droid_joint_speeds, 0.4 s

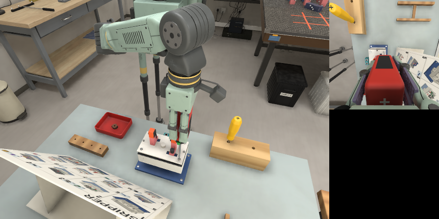R joints 13 114 -78 67 -71 109 -27, 749 236 262, 1 1 -100, 100 -4 0, 41. Torso joints 604. Base. Camera 1063 290 631, -69 -21 -70, -28 96 -2

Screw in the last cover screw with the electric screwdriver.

[0.00, -0.01, -0.01, 0.02, 0.00, -0.01, 0.03, 0.73, 0.000, 0.000, 0.000, 0.000]
